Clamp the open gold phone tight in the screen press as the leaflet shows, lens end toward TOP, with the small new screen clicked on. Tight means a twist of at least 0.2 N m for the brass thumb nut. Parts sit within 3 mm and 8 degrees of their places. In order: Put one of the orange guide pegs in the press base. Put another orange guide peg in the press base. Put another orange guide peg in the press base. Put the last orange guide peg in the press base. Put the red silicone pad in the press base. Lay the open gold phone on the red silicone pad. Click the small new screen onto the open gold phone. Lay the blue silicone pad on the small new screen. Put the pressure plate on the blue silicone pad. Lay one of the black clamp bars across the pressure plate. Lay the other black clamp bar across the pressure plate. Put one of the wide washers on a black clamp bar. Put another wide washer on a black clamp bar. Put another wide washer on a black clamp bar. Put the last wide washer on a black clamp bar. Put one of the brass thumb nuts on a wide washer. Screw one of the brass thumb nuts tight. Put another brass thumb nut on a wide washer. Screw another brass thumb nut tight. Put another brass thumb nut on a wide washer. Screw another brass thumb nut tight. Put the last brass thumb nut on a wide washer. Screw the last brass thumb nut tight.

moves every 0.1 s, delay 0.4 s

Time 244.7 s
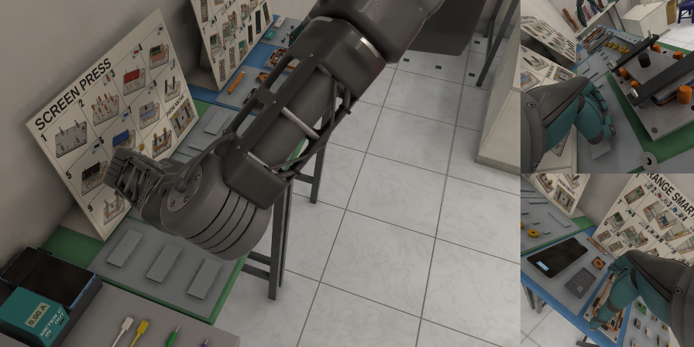C547 R542679527500600500402500521096t515488623i521606624m504606625r487607622e635597478 L460704415501600502462502408004t518468606i519441608m506457569r490460560e492608334

L522468476498500501500m500499501r500500501
L523472476498500500500m500500502
L519480481
L511492490
L504502497
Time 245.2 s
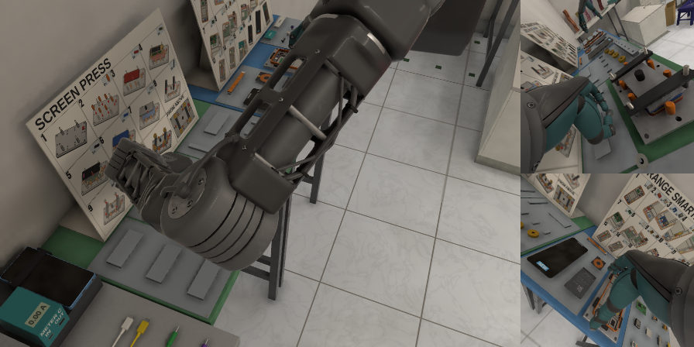C547 R542679527500600500402500521096t515488623i521606624m504606625r487607622e635597478 L464695412500600502462501408004t518467607i519441609m506456565r490459559e494602326

L500506500
hold
L500502500
hold
hold
